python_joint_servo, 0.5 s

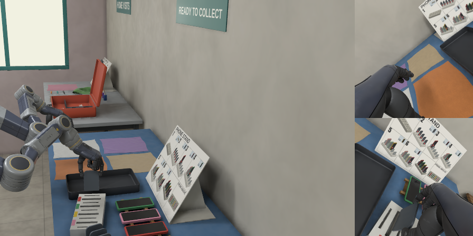R joints 1 69 -71 74 30 -86 64, 571 56 148, 0 -1 -100, 100 0 0, 37, tips 15 10 125, 15 80 126, 6 45 63, -10 42 56, -22 42 51. L joints -2 64 76 115 -21 -110 -78, 399 451 202, 17 3 -99, -97 -16 -17, 96, tips 15 12 123, 21 -106 124, 4 -106 125, -13 -107 122, -28 -104 102. Torso joints 583. Base. Camera 658 -1443 820, 16 95 -28, 99 -16 4
right.servo_j([0.021, 1.199, -1.237, 1.297, 0.520, -1.495, 1.125])
right.gripper.move(0.037)
right.move_thumb(0.015, 0.010, 0.125)
right.move_index(0.015, 0.080, 0.126)
right.move_middle(0.006, 0.045, 0.063)
right.move_ring(-0.010, 0.042, 0.056)
right.move_little(-0.022, 0.042, 0.051)
left.servo_j([-0.035, 1.122, 1.335, 2.015, -0.363, -1.916, -1.362])
left.gripper.move(0.096)
left.move_thumb(0.015, 0.012, 0.123)
left.move_index(0.021, -0.106, 0.124)
left.move_middle(0.004, -0.106, 0.125)
left.move_ring(-0.013, -0.107, 0.122)
left.move_little(-0.028, -0.104, 0.102)
torso.move(0.583)
base.move(0.000, 0.000, 0.000)

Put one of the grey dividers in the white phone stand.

right.servo_j([-0.079, 1.184, -1.236, 1.199, 0.475, -1.475, 1.192])
right.gripper.move(0.021)
right.move_thumb(0.016, 0.029, 0.122)
right.move_index(0.017, 0.061, 0.123)
right.move_ring(-0.011, 0.042, 0.056)
right.move_little(-0.021, 0.041, 0.052)
